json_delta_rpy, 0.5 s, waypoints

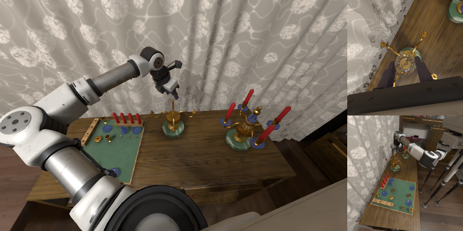R 728 -164 1061, 20 -37 -91, -88 -48 0, 43. Base. Camera 246 -23 1445, 66 -20 -73, -29 -96 0

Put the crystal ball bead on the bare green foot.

{"arm": {"position": {"x": 1.1, "y": -3.1, "z": -9.5}, "grip": 0.35}, "base": {"forward": 0.1, "left": 0.0, "turn_left": 0.0}}
